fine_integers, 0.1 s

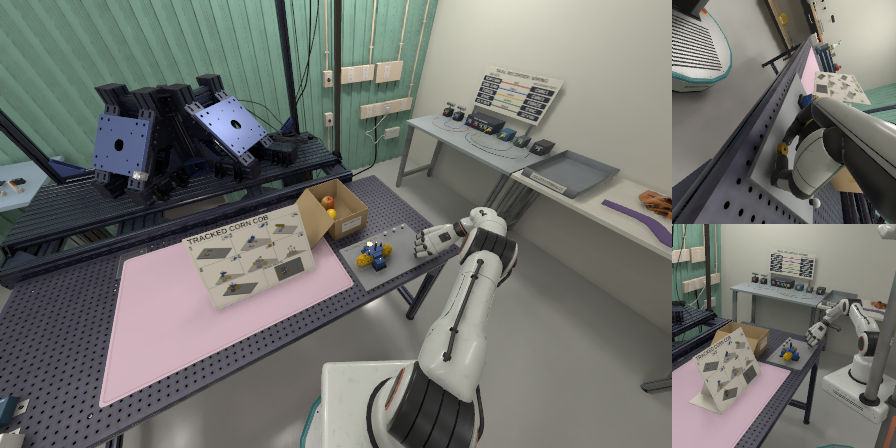R 662 -258 15, 39 25 -89, -44 89 5, 8, tips 24 45 154, 26 86 156, 9 62 95, -14 57 85, -30 57 77. Base. Camera 24 152 848, 71 -2 -71, -3 -100 0
66227,-25836,1460,-5948,26159,2201,809,2432,4459,15418,2558,8575,15626,912,6222,9542,-1355,5741,8542,-2989,5726,7683,0,0,0

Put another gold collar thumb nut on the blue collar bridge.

66222,-25758,1642,-5949,26165,2200,486,2528,4694,15382,2570,8329,15545,909,6219,9403,-1416,5799,8377,-2959,5761,7567,0,-4,-2
